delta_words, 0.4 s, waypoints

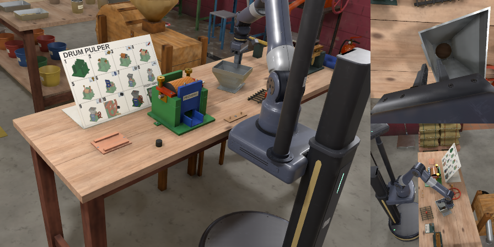R 296 674 1725, 0 100 -1, -49 0 -87, 26. Base. Camera 775, 3 51 86, 100 -6 0

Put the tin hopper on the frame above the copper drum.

R right 1 close 26 B500500500
